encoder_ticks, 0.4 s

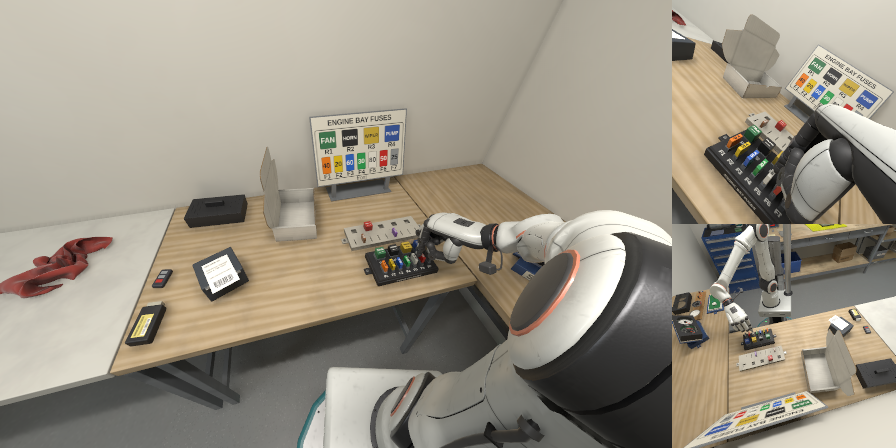R joints 41 -5 130 39 76 -129, 466 -89 99, 15 24 -96, 79 56 26, 0, tips 30 63 114, 24 68 177, 9 62 106, -15 57 94, -31 55 85. Torso joints 430. Base. Camera 23 158 641, 72 2 -69, 3 -100 0
2516,1990,3527,2493,2913,575,0,30,63,114,24,68,177,9,62,106,-15,57,94,-31,55,85,430,0,0,2048

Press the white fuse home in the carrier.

2517,1999,3536,2505,2901,561,0,30,63,114,25,68,177,9,62,106,-15,57,94,-31,56,85,430,0,0,2048
